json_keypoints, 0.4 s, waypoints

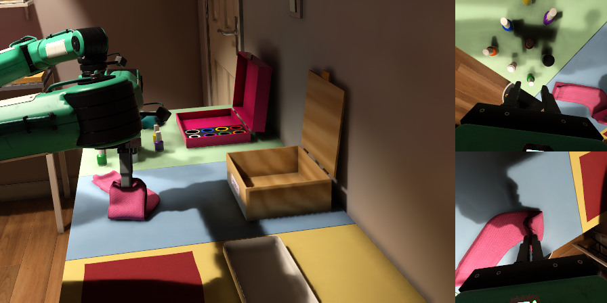R 475 -14 850, -6 -28 -96, -22 -93 29, 5. L 416 320 901, 3 -5 -100, 49 -87 6, 44. Base. Camera 512 -1190 1312, 15 93 -33, 98 -17 -4
{"right": {"points": [481.4, 20.0, 965.4, 477.5, -1.9, 846.8, 472.0, -25.4, 854.1]}, "left": {"points": [411.8, 326.5, 1021.1, 431.7, 292.7, 903.3, 400.3, 348.0, 899.4]}, "base": [0.0, 0.0, 0.000]}

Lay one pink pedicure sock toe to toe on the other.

{"right": {"points": [487.5, 71.5, 921.6, 483.5, 40.4, 803.9, 477.9, 2.5, 821.7]}, "left": {"points": [412.1, 325.9, 1020.8, 432.0, 292.1, 903.0, 400.6, 347.4, 899.1]}}
